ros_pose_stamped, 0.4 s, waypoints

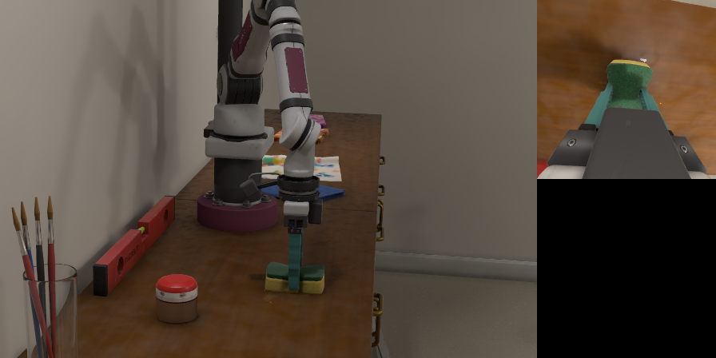R 163 -366 17, 0 -1 -100, 3 -100 1, 46. Camera 289 -1694 509, -13 96 -24, 99 14 3
pose: {position: {x: 0.1627, y: -0.3658, z: 0.0172}, orientation: {x: 1.000, y: 0.016, z: 0.001, w: 0.005}}
gripper: {position: 0.0456}

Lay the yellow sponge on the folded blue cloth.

pose: {position: {x: 0.1640, y: -0.3208, z: 0.0151}, orientation: {x: 1.000, y: 0.015, z: 0.001, w: -0.001}}
gripper: {position: 0.0438}
